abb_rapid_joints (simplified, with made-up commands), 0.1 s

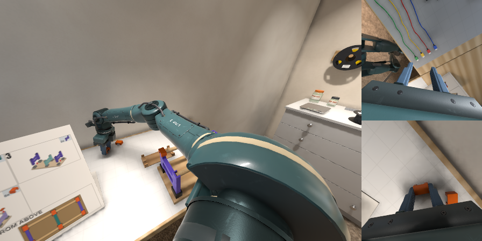R joints 90 28 -110 41 -70 65 -21, 665 -300 15, 19 11 -98, 50 -87 0, 34. L joints 134 74 -107 125 -65 104 -22, 319 301 227, 0 0 -100, 97 26 0, 45. Torso joints 311. Base. Head -60 29. Camera 75 -78 465, 44 -75 -49, -86 -50 0
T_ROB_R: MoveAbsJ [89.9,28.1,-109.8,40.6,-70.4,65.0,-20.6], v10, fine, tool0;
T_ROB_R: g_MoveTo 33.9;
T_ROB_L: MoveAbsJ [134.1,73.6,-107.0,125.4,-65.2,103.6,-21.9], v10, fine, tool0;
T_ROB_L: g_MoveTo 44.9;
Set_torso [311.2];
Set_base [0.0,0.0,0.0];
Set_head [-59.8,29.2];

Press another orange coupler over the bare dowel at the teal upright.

T_ROB_R: MoveAbsJ [92.5,32.2,-110.4,47.8,-71.5,65.1,-18.4], v300, fine, tool0;
T_ROB_R: g_MoveTo 0.0;
T_ROB_L: MoveAbsJ [134.2,73.6,-106.9,125.6,-65.1,103.6,-21.8], v10, fine, tool0;
Set_base [-0.1,0.0,0.0];
Set_head [-59.7,29.2];
